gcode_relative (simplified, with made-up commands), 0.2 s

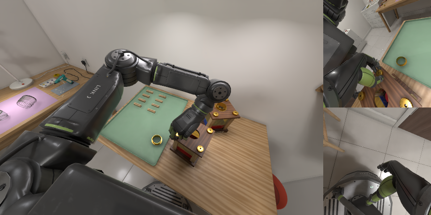R -63 -312 445, 37 52 -77, -37 -67 -64, 96, tips 15 -12 123, 21 106 124, 4 106 125, -13 107 122, -28 104 102. L 326 28 1016, -1 0 -100, 77 -64 -1, 16, tips 19 -31 124, 24 -63 125, 6 -62 125, -10 -42 56, -22 -42 51. Base. Head 19 48. Camera 95 23 1423, 63 22 -74, 32 -95 0

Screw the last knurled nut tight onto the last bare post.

T2 G91 G1 X0.0 Y0.0 Z0.0 A0.0 B0.0 C0.0 S17.6
T2 M100 (thumb) 4.1 14.4 4.1
T2 M100 (index) 0.3 -8.2 1.9
T2 M100 (middle) -0.1 -7.6 2.1
